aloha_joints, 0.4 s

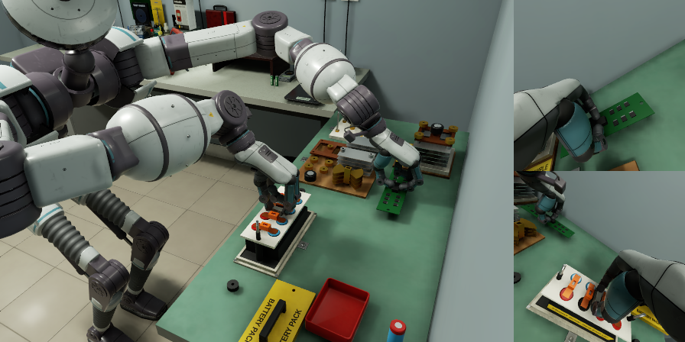R joints 140 35 -101 117 60 -79 88, 728 -16 99, 0 0 -100, 100 -2 0, 9, tips 21 37 153, 23 79 154, 9 54 90. L joints 136 44 -110 85 64 -50 58, 955 260 30, 6 1 -100, -100 -5 -6, 2, tips 24 -41 133, 27 -73 135, 9 -56 79. Torso joints 267. Base. Camera 1040 -680 674, -40 74 -54, 89 45 -5
[2.374, 0.762, -1.927, 1.479, 1.114, -0.872, 1.009, 0.02, 0.024, -0.041, 0.133, 0.027, -0.073, 0.135, 0.009, -0.056, 0.079, 2.437, 0.618, -1.770, 2.050, 1.045, -1.372, 1.543, 0.08, 0.021, 0.037, 0.153, 0.023, 0.079, 0.154, 0.009, 0.054, 0.090, 0.267, 0.000, 0.000, 0.000]

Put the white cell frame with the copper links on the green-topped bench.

[2.374, 0.763, -1.927, 1.480, 1.113, -0.872, 1.009, 0.00, 0.025, -0.047, 0.130, 0.028, -0.066, 0.132, 0.009, -0.055, 0.080, 2.459, 0.621, -1.742, 2.047, 1.082, -1.391, 1.520, 0.00, 0.022, 0.048, 0.150, 0.025, 0.069, 0.151, 0.009, 0.054, 0.084, 0.267, 0.000, 0.000, 0.000]
